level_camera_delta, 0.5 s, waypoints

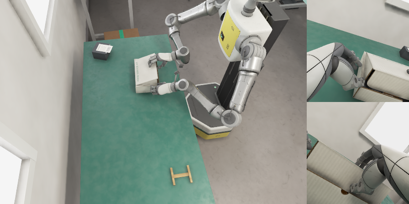R 17 1176 1060, -60 80 -5, -80 -60 -6, 50, tips 13 16 134, 25 82 135, 7 83 135, -11 80 132. L 29 1200 907, -40 64 66, 85 -1 52, 32, tips 15 -27 134, 25 -75 136, 7 -76 135, -11 -76 131. Base. Camera 1296, 1 84 54, 100 -1 0

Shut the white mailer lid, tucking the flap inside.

R499504500500500501498t499501500i500499500m500499500r499498499 L500505500499500500505t499505501i500501500m500501500 B500500500
